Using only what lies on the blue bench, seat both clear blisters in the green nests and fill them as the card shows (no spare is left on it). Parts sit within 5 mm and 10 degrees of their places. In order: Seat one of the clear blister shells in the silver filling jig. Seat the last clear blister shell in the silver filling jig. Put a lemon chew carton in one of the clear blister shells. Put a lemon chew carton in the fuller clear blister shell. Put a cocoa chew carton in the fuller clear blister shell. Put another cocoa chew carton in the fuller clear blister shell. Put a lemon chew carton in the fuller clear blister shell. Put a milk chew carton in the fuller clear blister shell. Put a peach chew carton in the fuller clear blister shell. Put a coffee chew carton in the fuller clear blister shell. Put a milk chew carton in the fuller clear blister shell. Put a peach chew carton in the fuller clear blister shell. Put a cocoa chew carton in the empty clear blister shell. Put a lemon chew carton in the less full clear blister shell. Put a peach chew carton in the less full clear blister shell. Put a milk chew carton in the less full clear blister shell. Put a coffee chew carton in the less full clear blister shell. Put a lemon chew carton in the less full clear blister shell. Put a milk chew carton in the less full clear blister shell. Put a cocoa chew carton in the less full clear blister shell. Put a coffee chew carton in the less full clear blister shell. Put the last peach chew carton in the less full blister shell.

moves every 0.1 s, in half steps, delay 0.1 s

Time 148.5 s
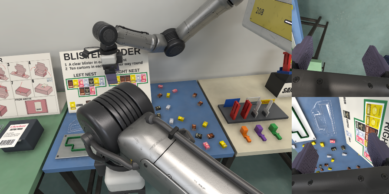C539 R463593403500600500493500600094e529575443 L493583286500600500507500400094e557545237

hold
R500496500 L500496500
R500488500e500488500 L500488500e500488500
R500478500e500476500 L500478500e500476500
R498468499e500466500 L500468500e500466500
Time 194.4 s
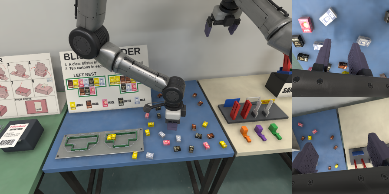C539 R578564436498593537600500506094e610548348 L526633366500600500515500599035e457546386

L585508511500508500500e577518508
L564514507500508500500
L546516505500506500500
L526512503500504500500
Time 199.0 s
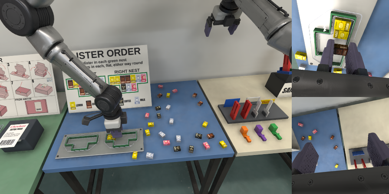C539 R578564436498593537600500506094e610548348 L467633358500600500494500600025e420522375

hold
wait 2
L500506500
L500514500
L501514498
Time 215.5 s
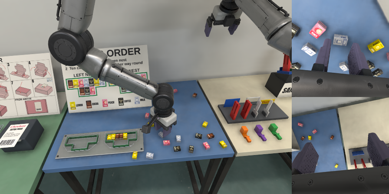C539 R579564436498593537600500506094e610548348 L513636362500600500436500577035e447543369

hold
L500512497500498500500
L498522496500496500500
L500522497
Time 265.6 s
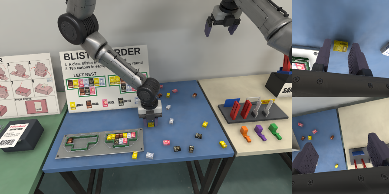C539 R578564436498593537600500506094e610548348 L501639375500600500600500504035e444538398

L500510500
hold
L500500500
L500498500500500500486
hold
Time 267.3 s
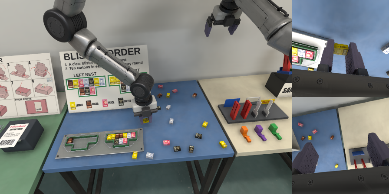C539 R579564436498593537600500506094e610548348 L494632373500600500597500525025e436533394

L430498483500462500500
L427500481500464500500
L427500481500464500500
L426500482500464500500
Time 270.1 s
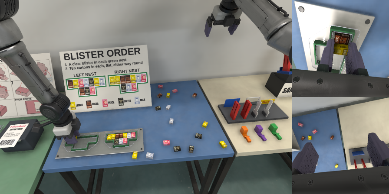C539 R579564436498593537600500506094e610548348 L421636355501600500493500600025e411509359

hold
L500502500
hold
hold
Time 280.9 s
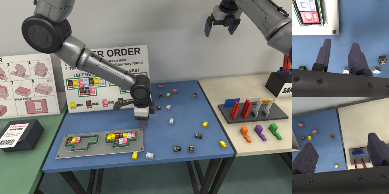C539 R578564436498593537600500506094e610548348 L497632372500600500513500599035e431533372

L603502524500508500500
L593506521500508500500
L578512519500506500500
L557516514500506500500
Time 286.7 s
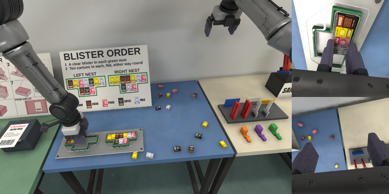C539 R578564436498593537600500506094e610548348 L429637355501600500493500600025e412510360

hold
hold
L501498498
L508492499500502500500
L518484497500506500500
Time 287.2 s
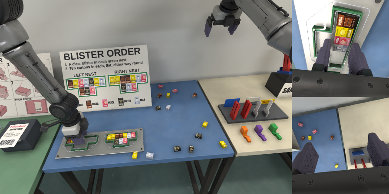C539 R578564436498593537600500506094e610548348 L429637355501600500493500600035e412510360

L538480495500508500500
L559482492500508500500
L583490489500508500500
L600498487500508500500
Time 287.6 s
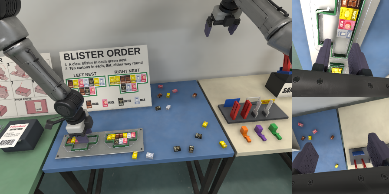C539 R578564436498593537600500506094e610548348 L436633354501600500498500600035e411509361

L607500485500510500500e527540502
L607500485500510500500
L606500490500508500500
L607500485500508500500
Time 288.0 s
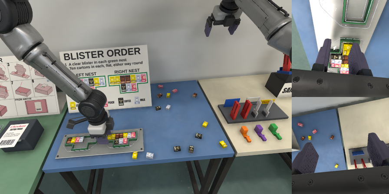C539 R579564436498593537600500506094e610548348 L458632352500600500505500600035e416516360

L607502485500510500500
L605502487500510500500
L605500487500508500500
L607498485500508500500e556550495
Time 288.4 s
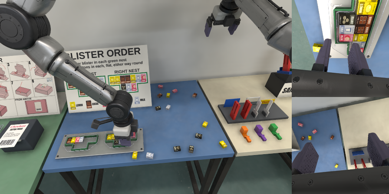C539 R578564436498593537600500506094e610548348 L480633349500600500512500599035e426526358

L607500485500510500500e562550498
L604500488500510500500e566548496
L604500485500508500500e570544491
L605500484500508500500
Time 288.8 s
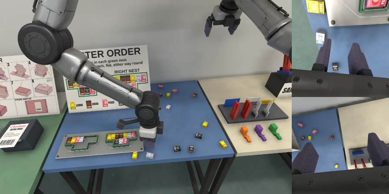C539 R579564436498593537600500506094e610548348 L503632346500600500518500598035e439537357

L605500487500510500500
L603502487500510500500
L591506488500508500500
L579512490498508499500
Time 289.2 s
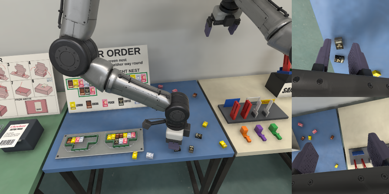C539 R579564436498593537600500506094e610548348 L525633343500600500525500597035e455545355

L555516494500508500500
L537516497500506500500
L517508496
L506502500
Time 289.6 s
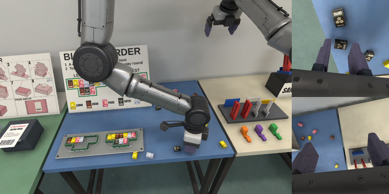C539 R579564436498593537600500506094e610548348 L538636342500600500530500595035e468549354

hold
hold
L499512502
L499522502500498500500
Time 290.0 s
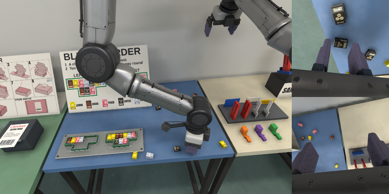C539 R578564436498593537600500506094e610548348 L539636342500600500530500595035e469549354

L499524502e512504507
L500516500500498500500
L500508500
L500502500
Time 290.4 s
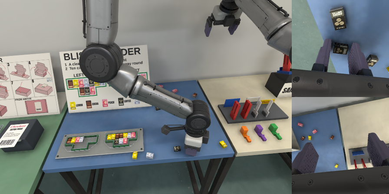C539 R579564436498593537600500506094e610548348 L539640342500600500529500596035e471550355

hold
L499500502500500500486
L500500500
hold
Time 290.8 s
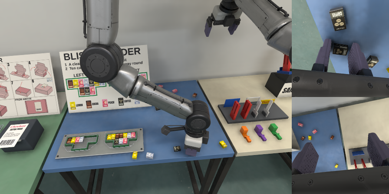C539 R578564436498593537600500506094e610548348 L539641342500600500529500596035e471550355

hold
hold
hold
L500498500500500500495
L500486500
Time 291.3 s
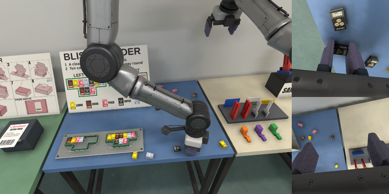C539 R578564436498593537600500506094e610548348 L539641342500600500529500596025e471550355

L497470500500498500500
L480464502500496500500
L459466505500494500500
L433474509500492500500
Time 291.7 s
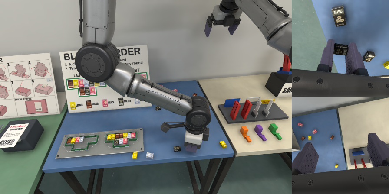C539 R579564436498593537600500506094e610548348 L538636342500600500528500596025e467549355

L413482513500490500500
L402492514500490500500
L396498515500492500500e417462514
L393500515501492498500e421460517
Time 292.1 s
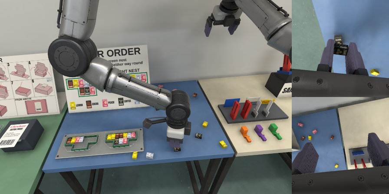C539 R579564436498593537600500506094e610548348 L523631344500600499522501598025e451543355

L393500515501490498500
L395500513500490500500
L395500513499490502500
L393500515500492500500
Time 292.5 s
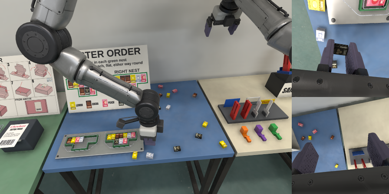C539 R578564436498593537600500506094e610548348 L501631347501600500515500599025e434534357

L393500515500492500500
L393500515500492500500
L395500516500490500500
L393500515502490501500e457452514
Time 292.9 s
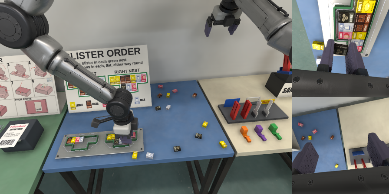C539 R578564436498593537600500506094e610548348 L475631350501600500508500600025e422523359

L395500513502492501500
L393500515500492500500
L395500513500490500500
L406502512500490500500
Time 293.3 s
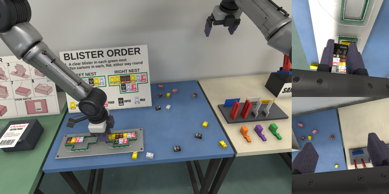C539 R579564436498593537600500506094e610548348 L453631353501600500502500600025e414513361

L423506511500492500500
L445512509500492500500
L464514506
L483510501
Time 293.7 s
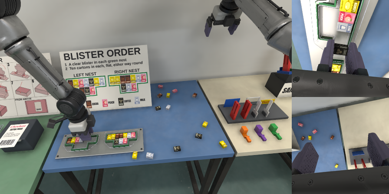C539 R578564436498593537600500506094e610548348 L436632355501600500495500600025e411509361

L494504500500498500500
L500500500
hold
hold
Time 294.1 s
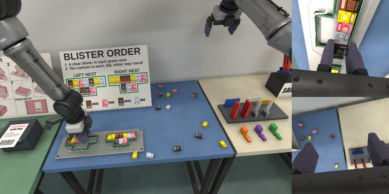C539 R578564436498593537600500506094e610548348 L433634356501600500493500600025e411509361

L498506499
L498514499
L500514500
L500508500
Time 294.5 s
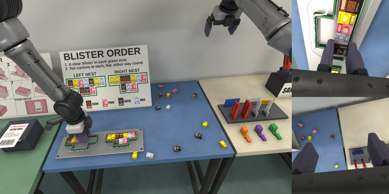C539 R578564436498593537600500506094e610548348 L433635356501600500493500600025e412510361

L498504499
L497504500500500500510
hold
hold
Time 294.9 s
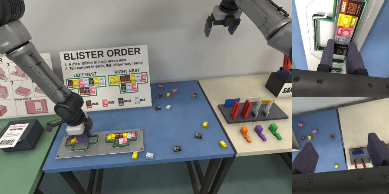C539 R578564436498593537600500506094e610548348 L433637355501600500493500600025e412511361

hold
hold
L507492501500504500500
L520484501500508500500
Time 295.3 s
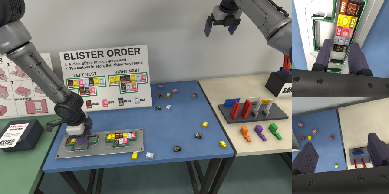C539 R578564436498593537600500506094e610548348 L433636356501600500494500600035e412511361

L541480504500512500500
L563482509500514500500
L588490511500514500500
L603498514500514500500
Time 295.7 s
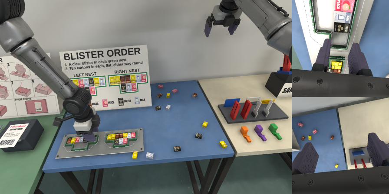C539 R578564436498593537600500506094e610548348 L441633356501600500501500600035e412510362

L612500513500514500500e530544520
L612500513500514500500
L611500515500516500500
L610500512500516500500
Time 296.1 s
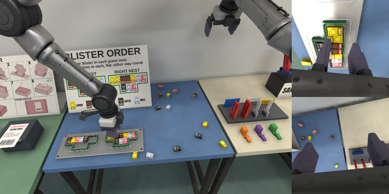C539 R578564436498593538600500506094e610548348 L467632360500600500513500599035e417519366

L612500513500514500500
L611502515500514500500
L611500515500514500500
L610500512500514500500e566552521
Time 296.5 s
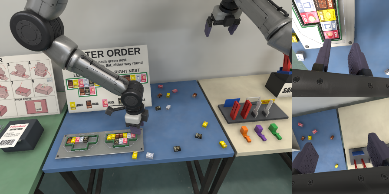C539 R579564436498593537600500506094e610548348 L490633363500600500524500597035e428530368

L612500513500514500500
L612500516500514500500
L610500512500516500500
L609500513500516500500
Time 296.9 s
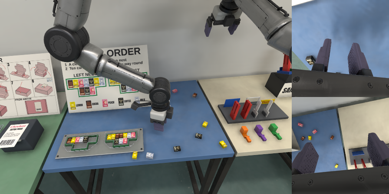C539 R579564436498593537600500506094e610548348 L514632366500600500534500594035e443541372

L611500515500514500500
L611500515500514500500
L610500512500514500500e595528520
L607500512500514500500e597524522
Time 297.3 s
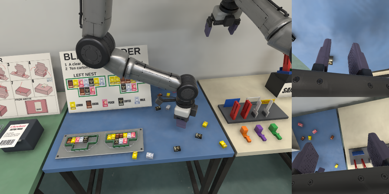C539 R579564436498593537600500506094e610548348 L537633369500600500545500590035e462549376

L598506514500514500500
L582512511500514500500
L557514506500512500500
L539514504498510499500
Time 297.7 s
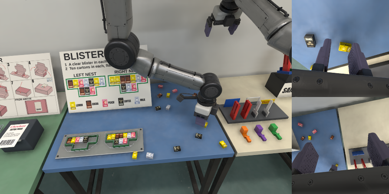C539 R579564436498593537600500506094e610548348 L557634372500600500554500584035e481553379

L517510501
hold
hold
hold
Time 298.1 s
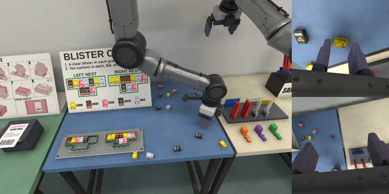C539 R579564436498593537600500506094e610548348 L560636372500600499556500583035e487553380

L500512500500502500500
L500522500
L500522500
L500516500
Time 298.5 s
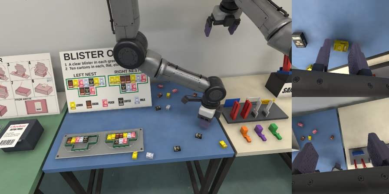C539 R579564436498593537600500506094e610548348 L560639372500600499557501582035e488553380

L499510502
hold
L500500500
L500500500500500500486
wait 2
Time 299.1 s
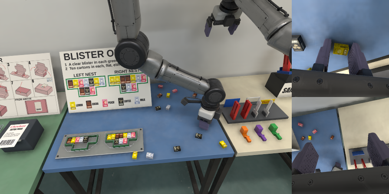C539 R578564436498593537600500506094e610548348 L560641372500600499557500582035e489553380

hold
hold
hold
L500496500
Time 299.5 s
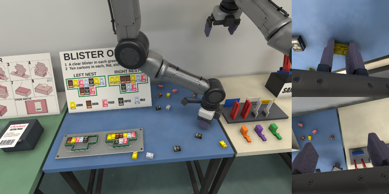C539 R578564436498593537600500506094e610548348 L560641372500600499557501582025e489553380

L500484500500500500495
L497470500500498500500
L479464498500492500500
L458466494500488500500
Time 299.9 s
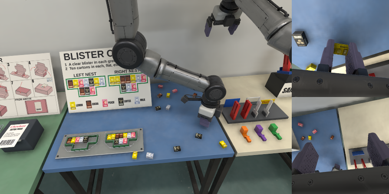C539 R579564436498593537600500506094e610548348 L559636372501600499556500583025e487553380

L430476490502486501500
L409482486500486500500e410486492
L394492486500484500500e400480491
L388498487500484500500
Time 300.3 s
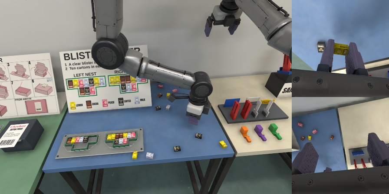C539 R579564436498593537600500506094e610548348 L547631370500600500548500588025e472552378

L388502484500484500500
L388500484500484500500
L388500487500484500500
L388500487500484500500
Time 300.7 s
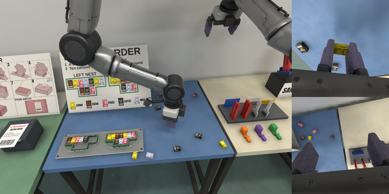C539 R579564436498593537600500506094e610548348 L520631367501600500536500593025e451545374

L387502486500486500500
L388500484500486500500e427450488
L389500485500484500500e432448490
L390500488500484500500
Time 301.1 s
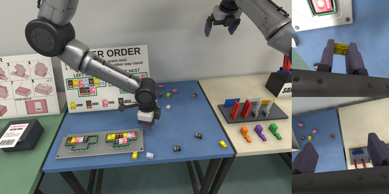C539 R578564436498593537600500506094e610548348 L496631363501600500526500597025e434535370

L388500487500484500500
L387500486500484500500
L388500484500484500500
L389500485500484500500
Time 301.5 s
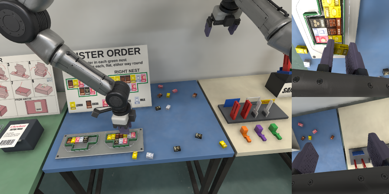C539 R578564436498593537600500506094e610548348 L472631360501600500514500599025e421523367

L389500485500486500500
L391502487500486500500
L403504488500484500500
L417506490499484502500
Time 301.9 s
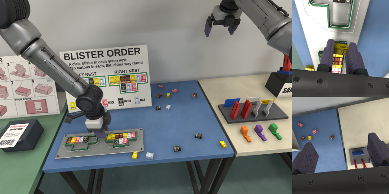C539 R578564436498593537600500506094e610548348 L449631357501600500503500600025e413513363

L441510492500488503500
L461512496502490501500
L481510497
L494504500500498500500
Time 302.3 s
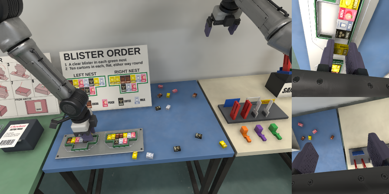C539 R579564436498593537600500506094e610548348 L438633356500600500494500600025e411510361

L500500500
hold
L500500500
L502506501
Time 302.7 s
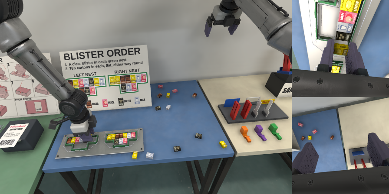C539 R579564436498593537600500506094e610548348 L437634356500600500494500600025e412510361

L502512501
L502512501e506512508
L500510500
L497506500
